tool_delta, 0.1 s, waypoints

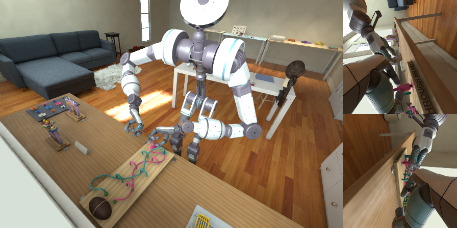R -243 753 784, -47 57 -67, 82 0 -58, 18, tips 24 31 133, 25 85 135, 9 54 93. L -80 755 700, -56 39 -73, 82 14 -56, 8, tips 24 -38 134, 26 -78 136, 9 -54 93. Base. Camera 813, 3 59 81, 100 -5 0

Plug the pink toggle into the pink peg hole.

R500500500499499500501t500500500i500500500m500500500 L496498500500500500493t500496500i501508500m500500499 B500500500
